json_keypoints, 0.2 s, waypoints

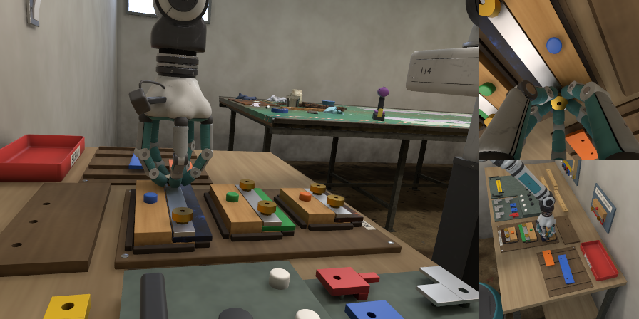R 637 13 38, 0 0 -100, 11 -99 0, 19, tips 0 -17 146, 17 -5 146, 10 14 146, -11 14 146, -17 -5 146. Base. Camera 672 543 195, -24 -94 -23, -97 23 8
{"arm": {"points": [637.6, 13.6, 158.1, 635.2, 32.8, 38.1, 639.4, -6.2, 38.1], "thumb": [0.0, -17.2, 145.6], "index": [17.2, -5.3, 146.3], "middle": [10.1, 14.3, 146.2], "ring": [-11.2, 14.2, 146.0], "little": [-16.8, -5.4, 146.1]}, "base": [0.0, 0.0, 0.000]}

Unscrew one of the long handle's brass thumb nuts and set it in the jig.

{"arm": {"points": [637.8, 13.3, 158.6, 627.5, 20.3, 38.6, 647.4, 6.6, 38.6], "thumb": [0.0, -6.8, 139.8], "index": [0.0, 0.2, 136.1], "middle": [-0.1, 0.0, 135.7], "ring": [-0.3, 0.8, 135.9], "little": [0.3, 0.3, 135.8]}, "base": [0.0, -0.6, 0.000]}
